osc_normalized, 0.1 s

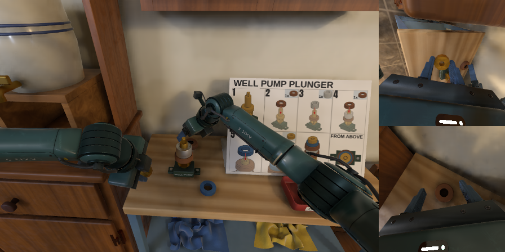R 663 35 55, 45 41 -79, 67 -74 0, 82. L 459 148 72, 52 -10 -85, 84 -11 53, 35. Base. Camera 118 5 442, 84 5 -54, 6 -100 0

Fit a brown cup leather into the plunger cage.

[-0.003, 0.000, -0.046, 0.000, 0.000, 0.000, -0.33, 0.000, 0.000, 0.000, 0.000, 0.000, 0.000, 1.00, 0.000, 0.000, 0.000]
